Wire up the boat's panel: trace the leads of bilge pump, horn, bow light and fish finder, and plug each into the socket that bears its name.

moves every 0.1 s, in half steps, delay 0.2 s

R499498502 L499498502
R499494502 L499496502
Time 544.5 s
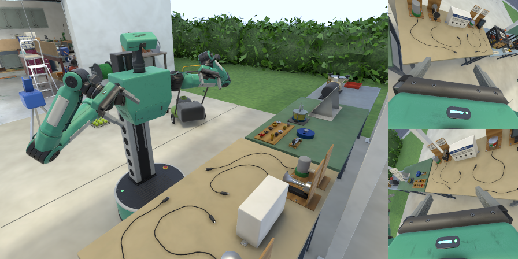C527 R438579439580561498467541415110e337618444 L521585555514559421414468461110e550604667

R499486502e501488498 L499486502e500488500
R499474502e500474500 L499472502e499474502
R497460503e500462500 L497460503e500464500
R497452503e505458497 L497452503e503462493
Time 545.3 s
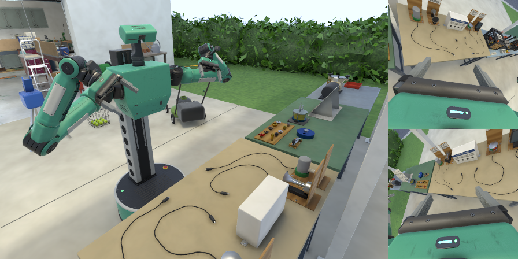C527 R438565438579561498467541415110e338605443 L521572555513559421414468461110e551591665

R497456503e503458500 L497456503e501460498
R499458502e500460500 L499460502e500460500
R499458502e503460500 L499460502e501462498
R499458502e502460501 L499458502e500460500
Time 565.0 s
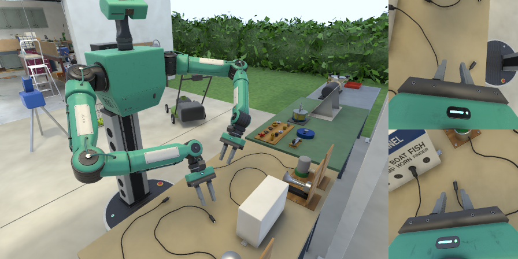C527 R510662405530580447413500451036e410604396 L531652468459583463434501575034e558567573

R500500500 L493502554501538501500
L495502555501536501500
L494502553501532499500
L496500543501526499500
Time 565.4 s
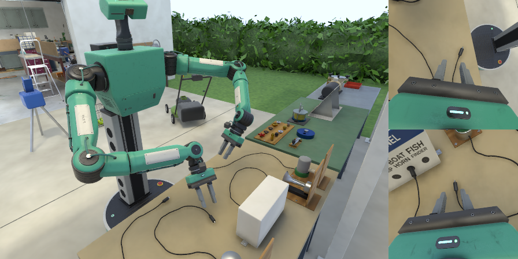C527 R510663405530580447413500451036e410605396 L530653480450583477458500591034e557569578

L495500531501520499500
L496500518500512500500
L497500509
L497498503
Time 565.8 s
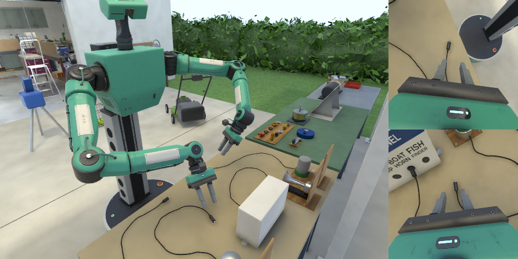C527 R510663405530580447413500451036e410605396 L529653487447584485473500596034e557569581

hold
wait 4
R496496499 L497498497
hold
R497496500
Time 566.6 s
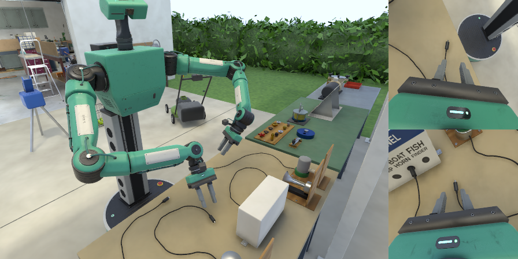C527 R510663405530580447413500451036e409604396 L529653487447583485473500596034e557569581

hold
hold
R500512494
R501526487
R504540479
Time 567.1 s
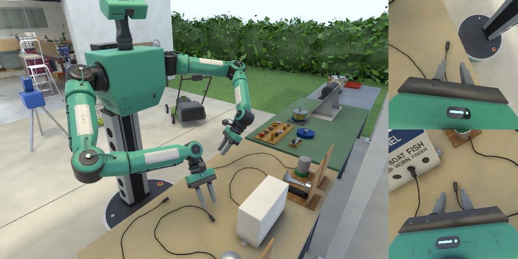C527 R510663405530580447413500451036e409605396 L529653487447583485473500596034e557569580

R506546473
R506542476
R507530481
R504516487
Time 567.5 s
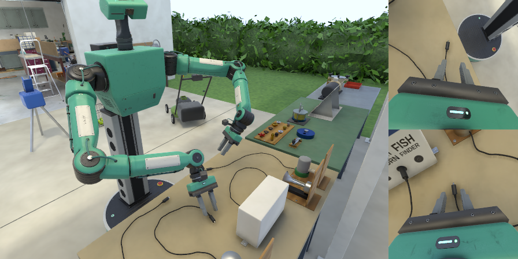C527 R511673399530580447413500451036e410608398 L529653487447583485473500596034e557569580

R502514489
R502514489500500500464
hold
R505514491
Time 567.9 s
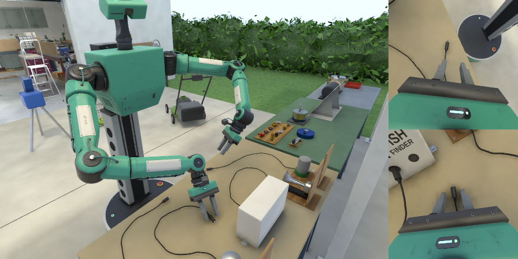C527 R511674398528580447413499451027e410608399 L529653488447583485473500596034e557569580

hold
hold
hold
R507502498503498497500
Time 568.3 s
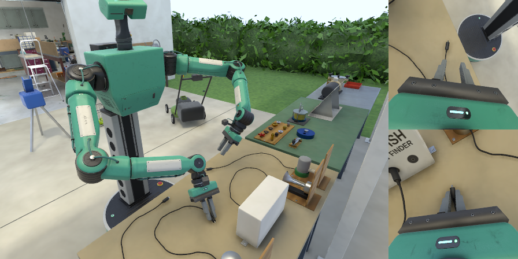C527 R512674398528580447413499451012e411608399 L529653487447583485473500596034e557569580

R516486504503496497500
R526460516501494499500
R533438532500490500500
R545438548499486499500
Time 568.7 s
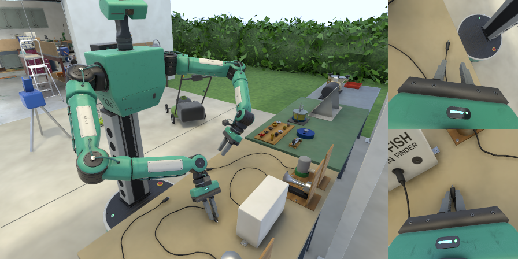C527 R516670399531580449414500449012e412606399 L530654487447583485473500596034e557569580

R557448559499484499500e557478518
R564464566500482500500
R570472569500480500500
R570476572500480500500
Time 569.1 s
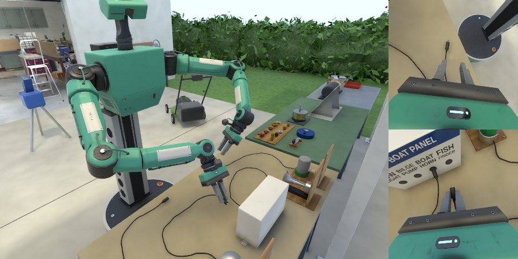C527 R530659413538580453422500437012e423602402 L529653487447583485473500596034e557569580

R569480570500480500500
R567494563500480500500
R564510549500484497500e554494545
R550528520500490497500e545484531 L497498500
